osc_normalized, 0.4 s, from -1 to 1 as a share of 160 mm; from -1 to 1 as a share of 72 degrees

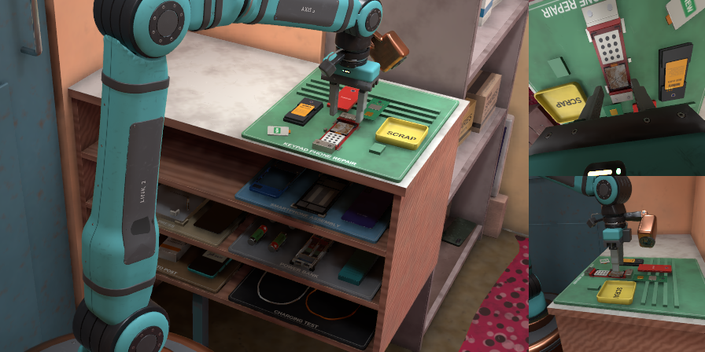R 644 -180 867, 0 0 -100, 1 100 0, 49. Camera -918 -761 1738, 76 37 -53, 46 -89 4

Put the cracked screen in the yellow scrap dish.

[-0.007, 0.004, -0.008, 0.000, 0.000, 0.000, 0.11]
